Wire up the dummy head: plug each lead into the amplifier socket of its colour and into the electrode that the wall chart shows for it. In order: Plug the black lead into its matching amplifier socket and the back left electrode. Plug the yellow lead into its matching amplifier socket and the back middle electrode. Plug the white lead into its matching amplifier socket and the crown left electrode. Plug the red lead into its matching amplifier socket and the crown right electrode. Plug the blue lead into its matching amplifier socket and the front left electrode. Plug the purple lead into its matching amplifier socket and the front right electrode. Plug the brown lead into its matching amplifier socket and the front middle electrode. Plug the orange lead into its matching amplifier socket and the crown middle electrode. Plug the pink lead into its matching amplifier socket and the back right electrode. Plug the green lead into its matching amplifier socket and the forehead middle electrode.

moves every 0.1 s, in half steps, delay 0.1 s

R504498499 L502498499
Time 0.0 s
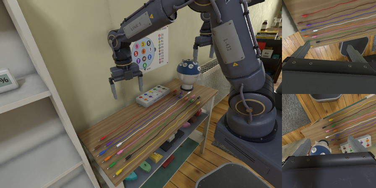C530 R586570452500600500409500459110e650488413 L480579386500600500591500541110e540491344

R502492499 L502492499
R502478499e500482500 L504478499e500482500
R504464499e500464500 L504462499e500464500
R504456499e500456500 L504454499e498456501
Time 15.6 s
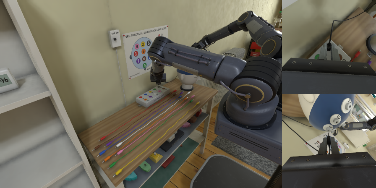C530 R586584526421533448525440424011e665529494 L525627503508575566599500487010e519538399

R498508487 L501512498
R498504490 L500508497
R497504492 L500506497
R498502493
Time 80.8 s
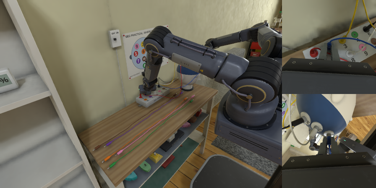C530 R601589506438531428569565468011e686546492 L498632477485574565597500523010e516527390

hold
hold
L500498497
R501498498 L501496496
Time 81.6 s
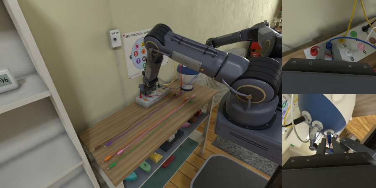C530 R603588508437531428569565468018e687545492 L498630476485574565597500523018e517525389

R531452519509506489500 L513448458493504502500
R524444513513510485500 L518448452489506504500
R510438501517512480500 L520452446482510505500
R498438490518514476500 L523456440475512507500
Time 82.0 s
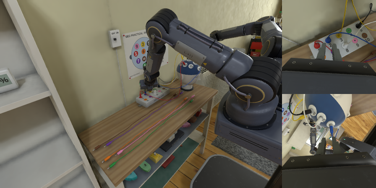C530 R609578512436539434571562468018e690536489 L501619468485577562598503520018e520512384

R484442478520516475500 L523460438472514508500
R472446471522516474500 L521462436472514508500
R459460462522514474500 L511468435472514508500
R447474457522516474500 L500472439472514508500
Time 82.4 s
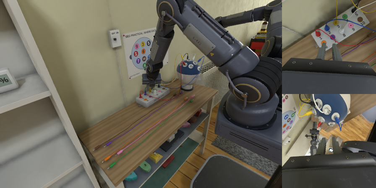C530 R606566509439560448579553469018e691515480 L506611455486587547599511509018e530498381

R436490452522516474500 L481476443472514508500
R430502449522516474500 L464480450474514509500
R426510448522516474500 L447482457474514509500
R423514446524516476500 L435484459472514508500
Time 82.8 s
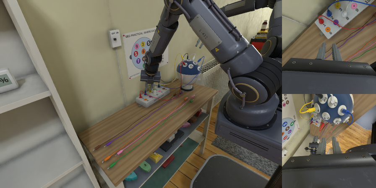C530 R593563499448578467584542467018e684499472 L502605443484594531598518495018e534492377

R418518445524516476500 L425486461472514508500
R418520445521516476500 L421488466474514509500
R420522443522516474500 L417488467474514509500
R424522447522516474500 L418488469474514509500
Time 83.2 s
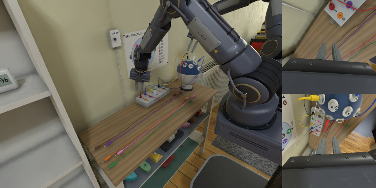C530 R575567488461591486587532463018e668491469 L486602435481597513596521481018e531495377

R425522446522516474500 L418488466472512510500
R431524448521516476500 L424490466474512509500
R439528452523516477500 L429494462474514509500
R449534455524518476500 L433500458474514509500
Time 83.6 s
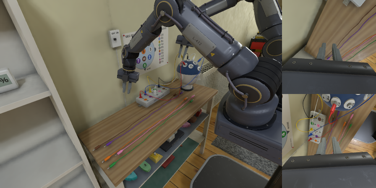C530 R559573477479598505588521457018e645490468 L469600428476597495592522467018e526501380

R468544464522518474500 L446508455474514509500
R485554471522516474500e404530480 L458516450472514510500
R504566480522516474500 L472526444472514510500
R519574487521516476500 L483532440474514509500
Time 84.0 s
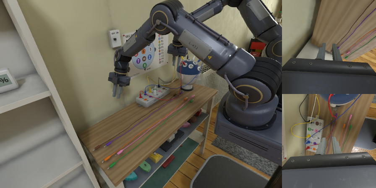C530 R550583469500597524585512449018e622494462 L456602418468592479586519453018e523507384

R532582491521516476500 L491540434474514509500
R541588496522516474500 L497544431474514509500
R547588498522514474500 L501546432474514509500
R548588500522514474500 L503548433472514508500
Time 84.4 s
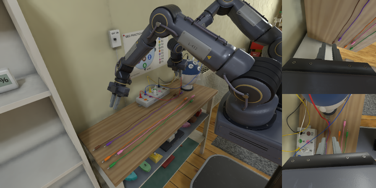C530 R556601467522590538580505440018e606502457 L453611404460585465579513441018e523510387

R547588501521516476500 L504548435474514509500
R543584503520516477500 L504548437474512509500
R537578506518514479500e445584487 L503550442476510509500
R529570509516512482500 L499548449482510505500
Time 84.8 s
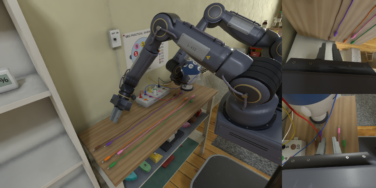C530 R566620467543577547573501432018e591516452 L453622390451573454572505431018e524516394

R515558516512508486500 L499544459489506504500
R501544520507504492500 L497540470495502503500
R491524519503502497500 L498528485
R491510513 L499516492
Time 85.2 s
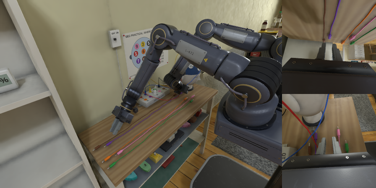C530 R569633471554567551568500427018e584531451 L452632381446567449569501427018e523526399

R493502508 L501508496500500500500
hold
hold
hold
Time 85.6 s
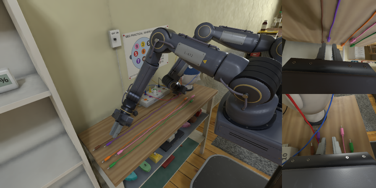C530 R567635473555567551568500427018e583534451 L452635380446567449569500427018e523528399

hold
R503500500
R504500501 L503496503
hold
L504496501
hold
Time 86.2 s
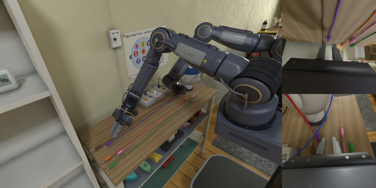C530 R567635473555567551568500427018e583534451 L452635380446567449569500427018e523528399

L503498500
R503500500 L501500498
R505506507 L497506495
R507512514500498500500 L491512489
R504514522 L489512488497500500500
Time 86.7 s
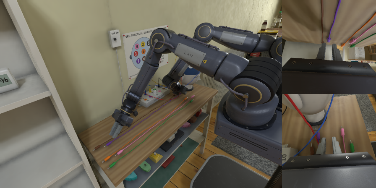C530 R568636474554567551568500427018e583534451 L451636379446567449569500427018e523529399

R499514531 L492510491
R494508537 L497506495
R491502537
R491500532
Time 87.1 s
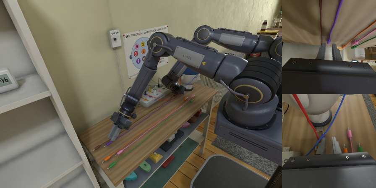C530 R567638481554567551569500427018e584537453 L449638378446567448569499427018e521532398

R494502522 L501500498
R501512514 L491512489
R506522511 L480524480
R509520508 L485520481
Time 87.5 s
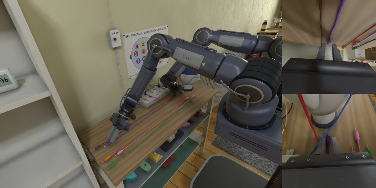C530 R566640485554567551569500427018e584540455 L448640376446566448569500427018e520533398

R509510505 L492510491
R506502502
hold
hold
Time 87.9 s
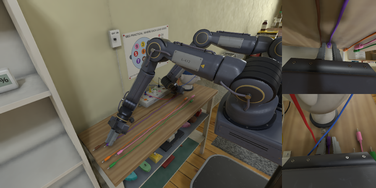C530 R567643486554567551569500427018e584542455 L446643374446567448569500427018e518537397

hold
R503500500500500500482 L501498498500500500482
hold
hold
hold
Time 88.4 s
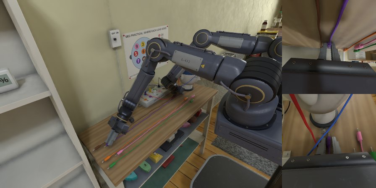C530 R567643486554567551569500427016e584542455 L446643374446567448569499427011e518537397

L503498500
hold
hold
hold
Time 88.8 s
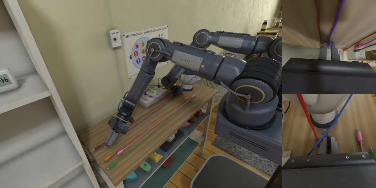C530 R567643486554567551569500427010e584542455 L446643374446567448569499427011e518537397

R505494491 L506488502
R511490481 L508476507503500500500
R519482469 L514460515505498497500
R523476459499500502500e506470500 L520448523509498492500
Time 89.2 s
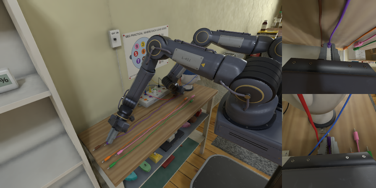C530 R568642484554567551569500427010e584540455 L447640375446567449569500428011e519534397

R524470452497498503500 L527438536516498485500
R524466452496496505500 L533438547521498482500
R515460455492494509500 L538438554524498479500
R507454461487492512500 L539438558527496476500
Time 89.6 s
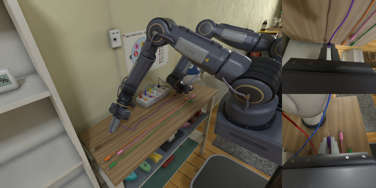C530 R573635473551569551571501429010e586531454 L453627384455579458570502429011e520518389

R499444465484490515500 L541436565528496474500
R492436469484488515500 L543438567528496474500
R486430477486488517500 L545440571528498474500
R486428483486488517500 L543446569529498475500
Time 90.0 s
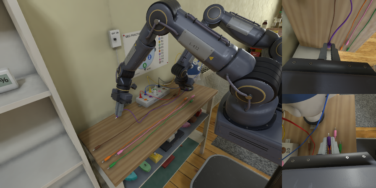C530 R571622466538580547576502435010e593515455 L461614398473593475572502431011e520506377

R489428488484488515500 L545458571528496477500
R492424493484488515500 L546466578527496476500
R499424502486488517500 L550480583528496474500
R506426508486488517500e585450521 L551494584528496474500
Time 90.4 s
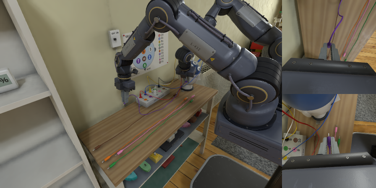C530 R569606464523589540582504442010e606501457 L471605415490599494574503433011e520502370

R514426515486488517500e591454521 L551506587529498475500
R520428520487488515500 L551512587528498477500
R521428521487490515500 L550514589528496477500
R523432523485490514500 L551518587527496476500
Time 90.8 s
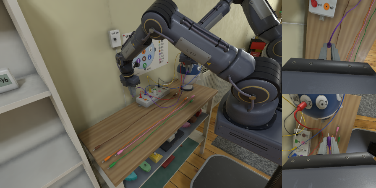C530 R572590468509594532586509449010e626490460 L482607434509598515576503435011e516507370

R521438524485488514500 L554518587528498474500
R521446524487488515500 L555520586530498475500
R520464526487490515500 L555524580530496475500
R517486526488490514500 L554528571528496477500
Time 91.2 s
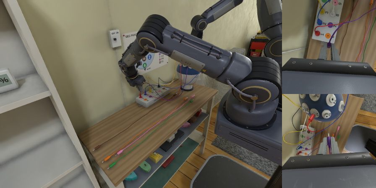C530 R576578473496598522589514456010e646483459 L493611453527590535578502437011e511517372

R516508527489492512500 L552534562526496480500
R515522529492494509500 L547538549521496482500
R513530527495496506500 L538542536516498485500
R510532525497498503500 L526542522509500492500
